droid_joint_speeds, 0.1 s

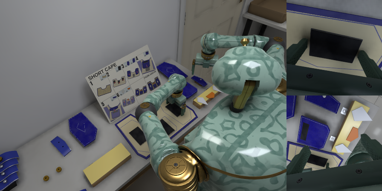R joints 95 70 -82 117 128 -115 -41, 433 -337 968, 0 0 -100, -82 -57 0, 110. L joints 84 -15 -98 62 108 -97 17, 449 -133 818, 0 2 -100, -100 0 0, 110. Torso joints 285. Base. Camera -51 420 1746, 56 -38 -74, -63 -78 -8

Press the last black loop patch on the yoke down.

[0.00, 0.00, 0.00, 0.00, 0.00, 0.00, 0.00, 0.00, 0.11, 0.03, 0.05, 0.09, 0.12, -0.10, 0.08, 0.00, 0.000, 0.000, 0.000, 0.00]
